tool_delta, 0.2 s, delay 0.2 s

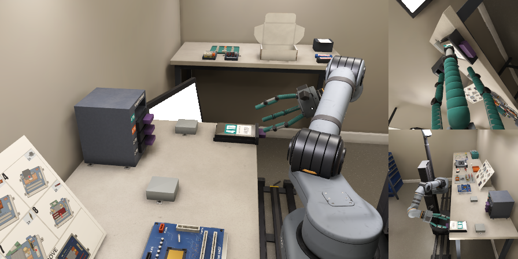R 248 512 1085, -89 43 14, 43 90 -6, 84. Base. Camera 592, 0 45 89, 100 1 0

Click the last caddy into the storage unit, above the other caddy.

R500540474526500500469 B500500500
